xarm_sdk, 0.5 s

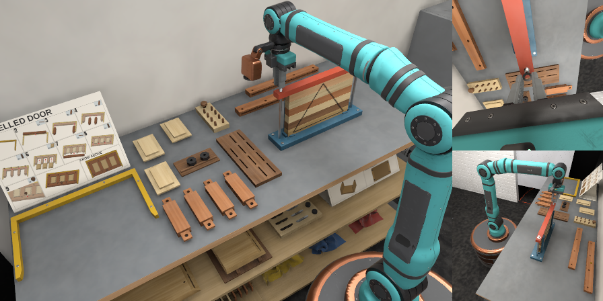R 640 116 273, 0 0 -100, -99 -17 0, 18. Base. Camera -309 616 915, 72 -22 -66, -35 -93 -8
arm.set_servo_cartesian([639.9, 115.6, 272.8, 179.9, -0.2, -80.1])
arm.set_gripper_position(139)
base.move(0.0, 0.0, 0.0)

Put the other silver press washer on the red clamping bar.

arm.set_servo_cartesian([640.8, 111.0, 260.3, 179.9, -0.2, -80.2])
arm.set_gripper_position(109)
